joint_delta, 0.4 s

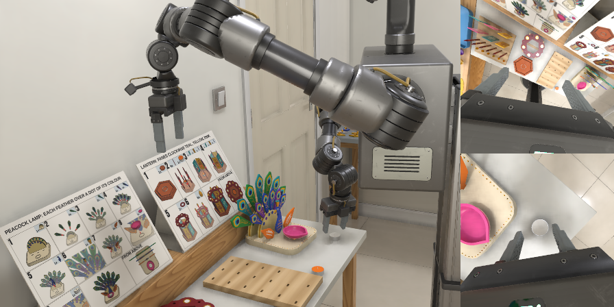R joints 54 56 -124 124 -46 -64 -159, 227 -393 794, 15 -22 -96, -81 -58 0, 58. L joints 120 7 -111 73 -84 34 152, 584 113 1245, 0 0 -100, 0 -100 0, 110. Torso joints 856. Base. Camera 100 1225 1571, 27 -92 -29, -96 -27 -6

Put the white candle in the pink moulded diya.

R490509498497536498464500 B500500500
